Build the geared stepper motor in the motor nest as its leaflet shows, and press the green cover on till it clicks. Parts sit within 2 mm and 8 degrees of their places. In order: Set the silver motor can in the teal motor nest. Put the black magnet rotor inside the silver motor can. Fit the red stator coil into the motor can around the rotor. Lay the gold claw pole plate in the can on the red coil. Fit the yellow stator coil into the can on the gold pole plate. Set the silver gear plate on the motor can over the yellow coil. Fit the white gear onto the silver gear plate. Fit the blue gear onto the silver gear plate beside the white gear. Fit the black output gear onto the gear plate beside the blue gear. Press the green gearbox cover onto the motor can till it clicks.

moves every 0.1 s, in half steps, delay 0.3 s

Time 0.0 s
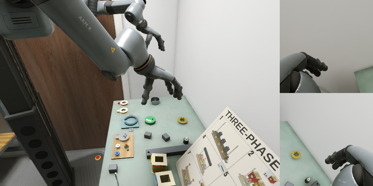C529 R513569363501600499592500540096t517487622i529606624m506607625r482607621e441459315 L516555469499600500408500460096t517513622i529394624m506393625r482393621e428495521

hold
R500504500 L500504500
R500514500e500514500 L500514500e500514500
R500528502e502526502 L500528500e500530500
R498544500e500544498 L500540500e500540500
R502550502e496558492 L500550500e500544500
R502550500e498556494 L500552500e500546500
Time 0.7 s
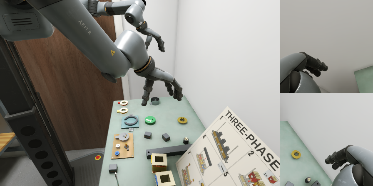C529 R513573363500600499592500540096t517487622i529606623m506607625r482607621e441462315 L516558469499600500408500460096t517513622i529394624m506393625r482393621e428499521

R500546500e500548498 L500546500e500544500
R500542500e500542500 L498540500e500542500
R500538502e500540500 L498538500e500540500
R500538500e500538500 L500538500e500538500
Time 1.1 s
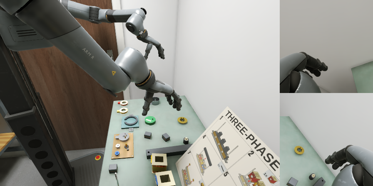C529 R513585363500600500592500540096t517487622i529606623m506607625r482607621e441474314 L516570469499600500408500460096t517513622i529394624m506393625r482393621e428508520

R500538500e500536502 L500536500e500538500
R500540500e500540502 L500540500e500542500
R500542500e500542500 L500542500e500544500
R500542500e500542500 L500542500e500542500
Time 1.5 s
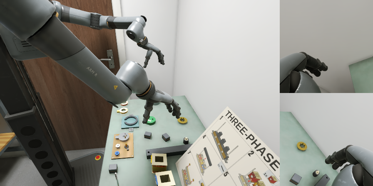C529 R514592363501600499592500540096t517487622i529606623m506607625r482607621e441483314 L516578469499600500408499460096t517513622i529394624m506393625r482393621e428517520

R500532500e502528506 L500532500e500538502
R500518500e504512508 L500518500e500526502
Re504502506
hold
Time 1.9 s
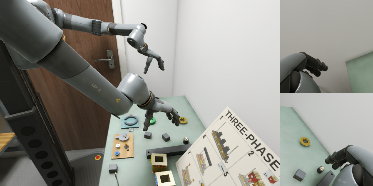C529 R514601363501600499592500540096t517487622i529606623m506607625r482607621e441491314 L516586469499600500408499460096t517513622i529394624m506393625r482393621e428526520

hold
R498500500
hold
R500498510 L502492500
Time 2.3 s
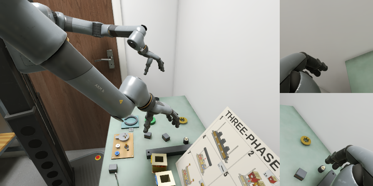C529 R514602363501600499592500540096t517487622i529606623m506607625r482607621e442491315 L516587469499600500408500460096t517513622i529394624m506393625r482393621e428528521

R498494530 L504466496
R494490556 L510436494
R490488578 L514412490
R488488590 L516400488
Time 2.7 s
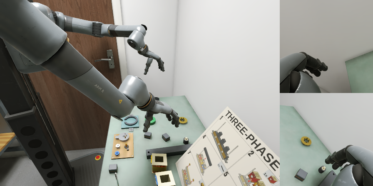C529 R514601366501600500592500540096t517487622i529606623m506607625r482607621e442492315 L516584468500600500408500460096t517513622i529394624m506393625r482393621e428526521

R486486594500498500500 L516396486e518458486
R488486584 L516398486e518460482
R492490566 L516396486
R496492542 L518396486
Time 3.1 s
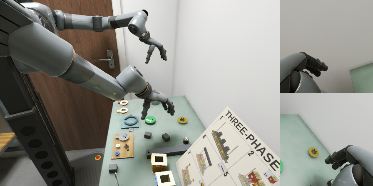C529 R511599385500600500592500540096t517487622i529606623m506607625r482607621e442504313 L520563466500600500408500460096t517513622i529394623m506393625r482393621e432517519

R498496520 L518394488
L516396486
L516396486500500498500
L514408488e512458468
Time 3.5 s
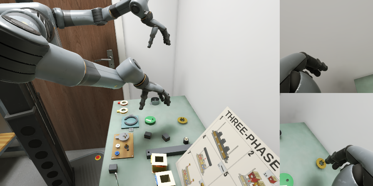C529 R510597395500600499592500540096t517487622i529606623m506607625r482607621e445513314 L524540463499600500408499460096t517513622i529394623m506393625r482393621e436505514

L512426490
L508454496
L504478498
L500496500
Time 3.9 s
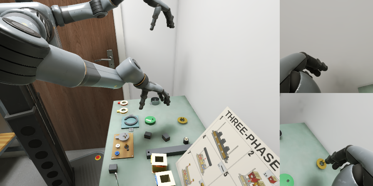C529 R510597395500600500592500540096t517487622i529606623m506607625r482607621e444513314 L527518460500600500408500460096t517513622i529394623m506393625r482393621e438495507

hold
hold
B500500497
B500500486
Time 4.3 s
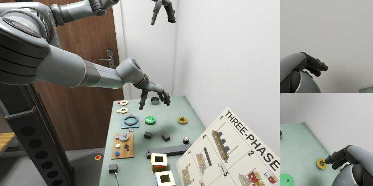C529 R510597395500600500592500540096t517487622i529606623m506607625r482607621e444513314 L528517460500600500408500460096t517513622i529394623m506393625r482393621e439494506

B500500469
R500500496 L500500496 B500500451
L500498490 B500500440
R500500494 L499498490 B500500434
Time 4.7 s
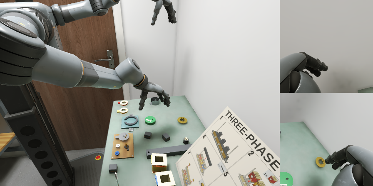C529 R508597387500600499594500535096t517487622i529606623m506607625r482607621e440513311 L530517452500600500406500465096t517513622i529394623m506393625r482393621e442494503

L499498496500500500500 B500500434
R498498500 L498500502 B500500440
B500500452
L500500506 B500500468
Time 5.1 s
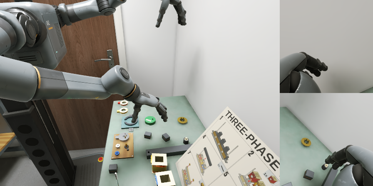C529 R500597363500600500598500518096t517487622i529606623m506607625r482607621e418513300 L532517422500600500402500482096t517513622i529394623m506393625r482393621e456494488

R501500504 B500500486
R502500506 L503500508
hold
L499500504
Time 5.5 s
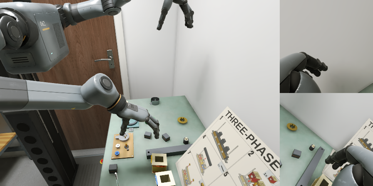C529 R493597350500600500600500507096t517487622i529606623m506607625r482607621e404513296 L531517405500600500400500493096t517513622i529394623m506393625r482393621e463494479

R500500500
hold
hold
hold
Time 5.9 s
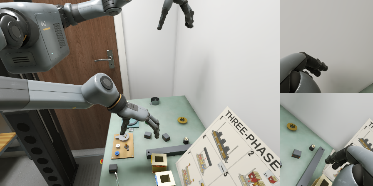C529 R493597351500600500600500508096t517487622i529606623m506607625r482607621e405513296 L532517407500600500400500492096t517513622i529394623m506393625r482393621e463494480

hold
hold
Rm500496500
Rm500476498r501485501
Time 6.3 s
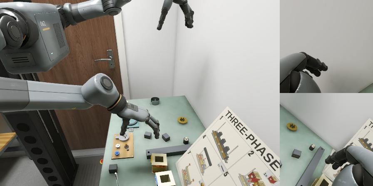C529 R493597351500600500600500508096t517487622i529606623m506607625r482607621e405513296 L532517407500600500400500492096t517513622i529394623m506393625r482393621e463494480

Rm500450481r504457493
Ri500499500m500445457r505438466
Rm500465457r503452449
Rm500487474r501478458
